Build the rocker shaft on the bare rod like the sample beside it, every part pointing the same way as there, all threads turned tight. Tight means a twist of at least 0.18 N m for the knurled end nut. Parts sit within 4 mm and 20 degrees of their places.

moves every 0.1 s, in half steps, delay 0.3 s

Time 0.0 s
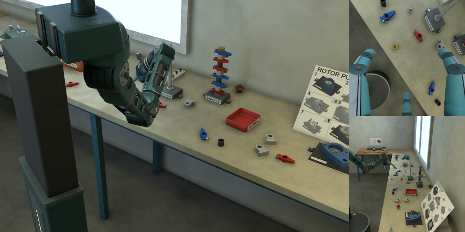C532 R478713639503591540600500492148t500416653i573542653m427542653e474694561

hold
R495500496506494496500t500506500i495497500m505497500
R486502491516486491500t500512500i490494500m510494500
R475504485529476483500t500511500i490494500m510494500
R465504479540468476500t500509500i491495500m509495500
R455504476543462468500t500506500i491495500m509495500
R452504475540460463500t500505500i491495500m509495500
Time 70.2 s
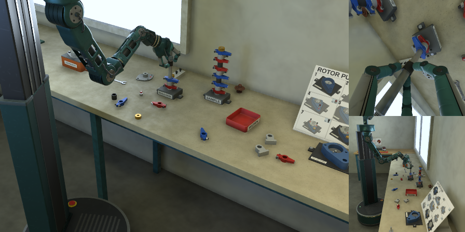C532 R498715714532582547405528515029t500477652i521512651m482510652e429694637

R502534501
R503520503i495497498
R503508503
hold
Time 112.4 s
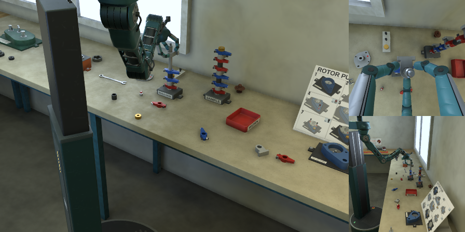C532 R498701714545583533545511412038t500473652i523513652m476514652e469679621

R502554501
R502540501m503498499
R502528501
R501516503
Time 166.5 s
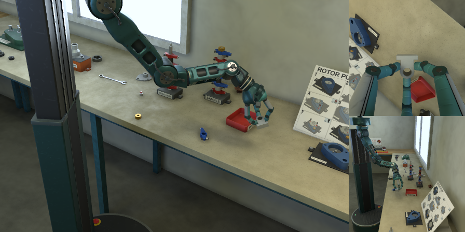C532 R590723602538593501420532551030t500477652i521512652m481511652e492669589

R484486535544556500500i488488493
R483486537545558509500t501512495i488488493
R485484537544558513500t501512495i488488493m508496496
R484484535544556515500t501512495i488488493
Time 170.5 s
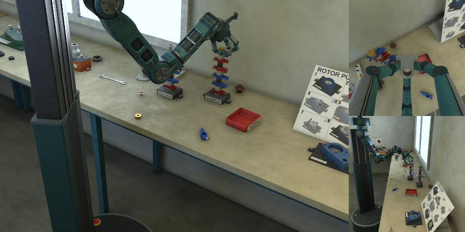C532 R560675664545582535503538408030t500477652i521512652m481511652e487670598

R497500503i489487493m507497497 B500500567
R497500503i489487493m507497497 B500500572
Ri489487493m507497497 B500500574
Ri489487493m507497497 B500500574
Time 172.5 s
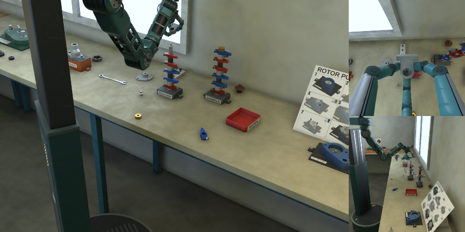C532 R500675718522582553548538421030t500477652i521512652m481511652e468669625

R500500500490500503500t501511496i489487494m507497497
R499502502479500505500t501511495i489487493m507497497
R501506504467500510500t501512495i488486493m507497497
R501508504458502513500t501512495i488486493m507497497
R503506503458502513500t501511495i489487493m507497497
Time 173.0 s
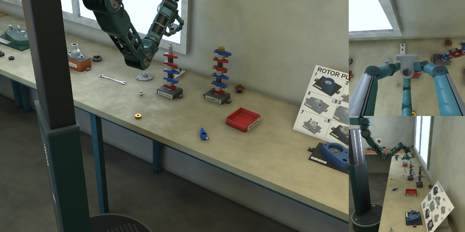C532 R500675717522583551547537420030t500477652i521512652m481511652e468669626

R502504501465502509500t501511495i489487493m507497497
R500502500479500505500i489487493m507497497
Rt501511496i489487494m507497497
Rt501511496i489487494m507497497
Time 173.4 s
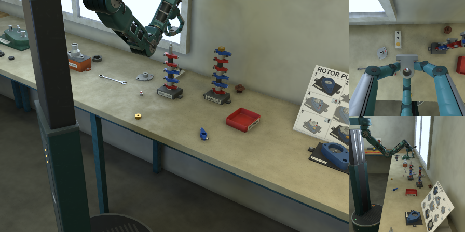C532 R500677718515595526545517412030t500477652i521512652m481511652e473659637

Rt501511496i489487494m507497497
R501500498t501512495i488486493m507497497
R498510495499500502500t501512495i488486493m507498497
R496524488t501511495i488486493m507498497
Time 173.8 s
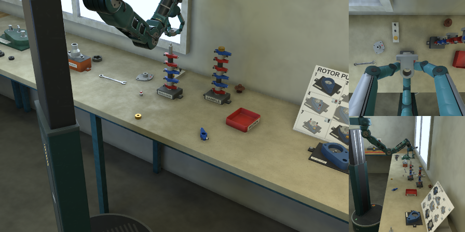C532 R500677717512598517544510411030t500477652i521512652m481511652e474655641

R493534485t501511495i489487493m507498497
R493538485499498502500t501511495i489487493m507498497
R495538490t501511495i489487493m507498497
R498536495t501511496i489487494m507498498
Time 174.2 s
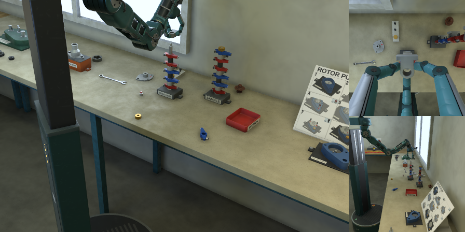C532 R500680716511598517544510411030t500477652i521512652m481511652e474656639

R500532500t501511496i489487494m507498498
R500528500t501511496i489487494m507498498
R500532500t501511495i488486493m507498497
R500540500t501511495i488486493m507498497
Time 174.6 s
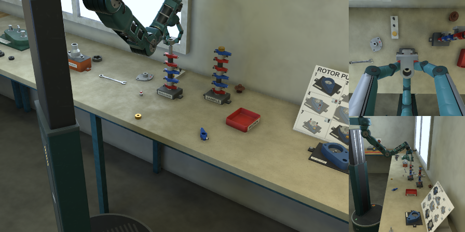C532 R499688714510598516545510411030t500477652i521512652m481511652e472660636

R500540500t501511495i489487493m507498497
R500530500i489487493m507498497
R500516500i489487493m507498497
R500506500t501511496i489487494m507498498
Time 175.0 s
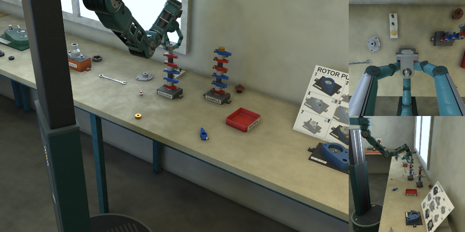C532 R499695714510598516545510411030t500477652i521512652m481511652e471662634

Rt501511496i489487494m507498498
Rt501511496i489487494m507498498
Rt501510496i489490494m507498498
Rt500505498i495494498m503499499
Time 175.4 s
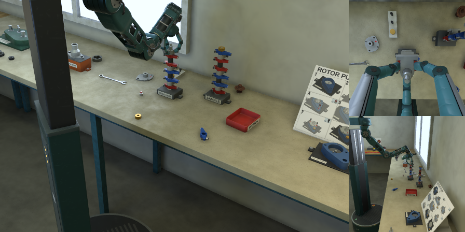C532 R499700714510598516545510411030t500477652i521512652m481511652e471663633

Rt500499500i501500500m499500500
Rt500499500
Rt500498500i501501500m498501500
Rt500498500i501501500m498501500
Rt500496500i503502500m496502500
Rt500495500i505503500m494503500
Ri503502500
hold
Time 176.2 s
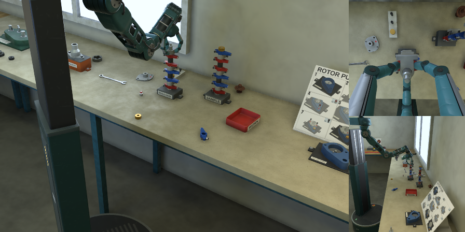C532 R499700714510598516545510411035t500474652i523513652m479512652e471663633

Rm498501500
hold
hold
R500478500
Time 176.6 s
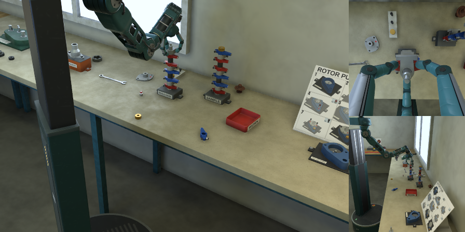C532 R499700714510598516545510411045t500469652i527516652m474515652e471663633

R501454498
R501432498
R499426489503500497500
R497440459517500493500
R494466424532498488500
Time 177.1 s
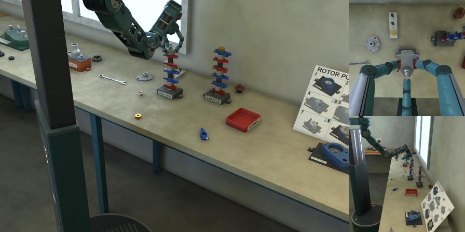C532 R499695714510598517545510411046t500469652i527516652m473516652e471662634

R500496396540498482500
R510518385539498478500
R520540386529498478500
R526554395517498481500
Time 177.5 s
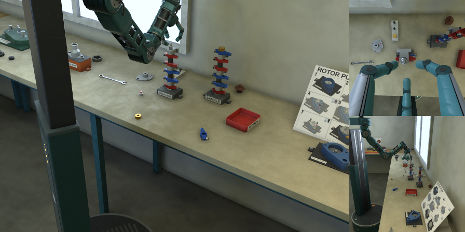C532 R498683707515595528546518413046t500469652i527516652m473516652e470668627

R531560403505500485500
R534564406496500486500
R534562406489502488500
R533562404489502488500
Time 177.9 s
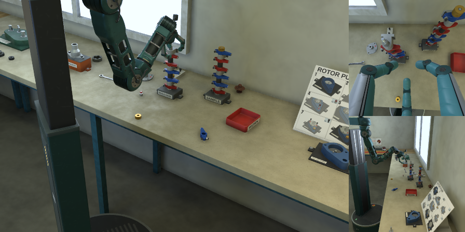C532 R502689684528583548551530419046t500469652i527516652m473516652e458681600

R535562404487502487500
R538564409487502489500
R544568416484502490500
R548572421480502495500
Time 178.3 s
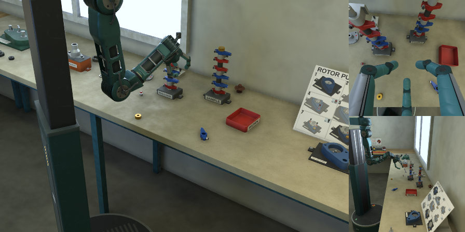C532 R510702664536582545553521418046t500469652i527516652m473516652e449684587

R553572427473500510500
R558572429466500524500
R562570430462500538500
R559572432461498546500
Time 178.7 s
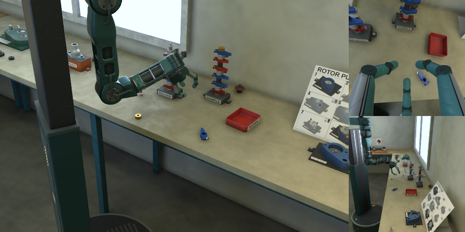C532 R519716645542583536553509416046t500469652i527516652m473516652e445684584

R552568440465498545500
R540566450474498538500
R523558470483498524500
R507548486492500510500
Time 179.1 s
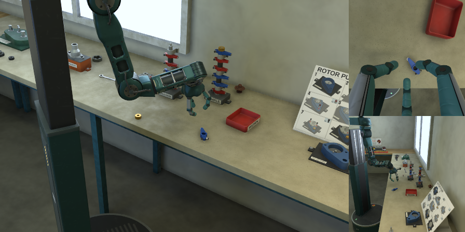C532 R530732629519597513554501416046t500469652i527516652m473516652e465681589

R499530497
R497512501500500500500
hold
R500500500
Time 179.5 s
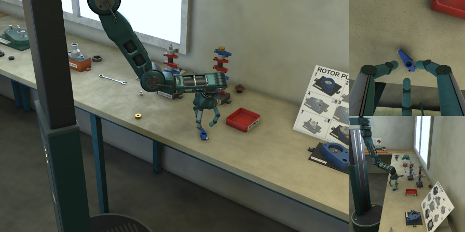C532 R536745622500600500554500416046t500469652i527516652m473516652e482674592

hold
R500512500
R499524502500498500500
R499532502
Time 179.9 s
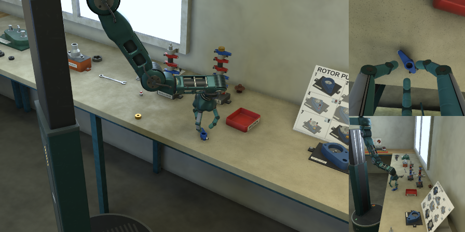C532 R536746622500600500554500416046t500469652i527516652m473516652e483674592

R500532500t500502500i498499500m502499500
R500528500t500503499i497498499m503498499
R500524500t500501500i499499500m501499500
R500514500t500503499i497498499m503498499
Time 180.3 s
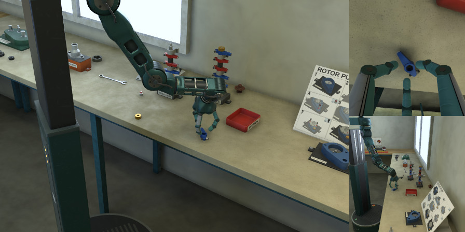C532 R536751622500600500555500417046t500469652i527516652m473516652e484673593

R500506500t500506498i492496497m507496497
Rt500501500i499499500m501499500
Rt500503499i495497499m505497499
Rt500506498i491495497m509495497
